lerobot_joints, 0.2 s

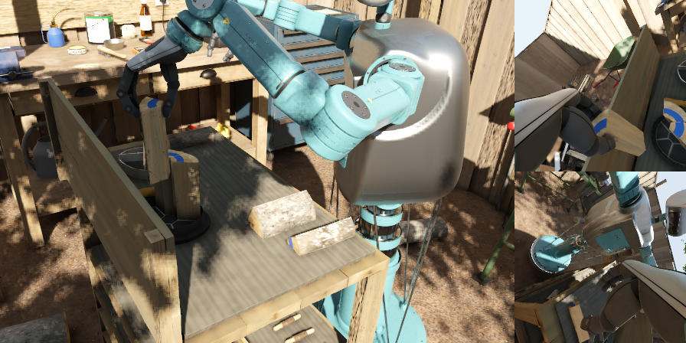R joints 104 43 -76 54 127 -113 -128, 533 -291 241, 24 33 -91, -83 56 -2, 61, tips 15 9 125, 21 84 125, 4 85 126. L joints 103 66 -59 93 72 -92 26, 541 422 321, 5 4 -100, -100 -9 -5, 34, tips 15 -22 124, 21 -71 125, 4 -70 125. Torso joints 283. Base. Camera 292 1181 620, 6 -88 -48, -100 -8 2
{"right_j1.pos": 103.8, "right_j2.pos": 42.6, "right_j3.pos": -75.9, "right_j4.pos": 54.0, "right_j5.pos": 127.1, "right_j6.pos": -113.0, "right_j7.pos": -127.8, "right_grip.pos": 63, "right_thumb_x.pos": 14.8, "right_thumb_y.pos": 8.6, "right_thumb_z.pos": 124.5, "right_index_x.pos": 21.3, "right_index_y.pos": 84.0, "right_index_z.pos": 125.2, "right_middle_x.pos": 4.1, "right_middle_y.pos": 84.8, "right_middle_z.pos": 125.8, "left_j1.pos": 103.1, "left_j2.pos": 66.0, "left_j3.pos": -58.6, "left_j4.pos": 93.4, "left_j5.pos": 72.1, "left_j6.pos": -91.5, "left_j7.pos": 26.2, "left_grip.pos": 35, "left_thumb_x.pos": 14.9, "left_thumb_y.pos": -21.7, "left_thumb_z.pos": 124.4, "left_index_x.pos": 21.3, "left_index_y.pos": -70.8, "left_index_z.pos": 125.1, "left_middle_x.pos": 3.9, "left_middle_y.pos": -70.4, "left_middle_z.pos": 125.1, "t1.pos": 282.7, "forward.pos": 0.0, "left.pos": 0.0, "turn_left.pos": 0.0}

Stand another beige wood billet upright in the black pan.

{"right_j1.pos": 103.8, "right_j2.pos": 42.7, "right_j3.pos": -75.9, "right_j4.pos": 54.0, "right_j5.pos": 127.1, "right_j6.pos": -113.0, "right_j7.pos": -127.8, "right_grip.pos": 63, "right_thumb_x.pos": 14.9, "right_thumb_y.pos": 8.2, "right_thumb_z.pos": 124.6, "right_index_x.pos": 21.2, "right_index_y.pos": 83.8, "right_index_z.pos": 125.9, "right_middle_x.pos": 4.2, "right_middle_y.pos": 85.3, "right_middle_z.pos": 125.9, "left_j1.pos": 99.5, "left_j2.pos": 61.2, "left_j3.pos": -62.0, "left_j4.pos": 97.9, "left_j5.pos": 62.6, "left_j6.pos": -92.1, "left_j7.pos": 43.0, "left_grip.pos": 20, "left_thumb_x.pos": 16.5, "left_thumb_y.pos": -43.5, "left_thumb_z.pos": 119.2, "left_index_x.pos": 20.7, "left_index_y.pos": -57.1, "left_index_z.pos": 121.4, "left_middle_x.pos": 4.4, "left_middle_y.pos": -64.3, "left_middle_z.pos": 123.2, "t1.pos": 282.7, "forward.pos": 0.1, "left.pos": -0.1, "turn_left.pos": 0.0}
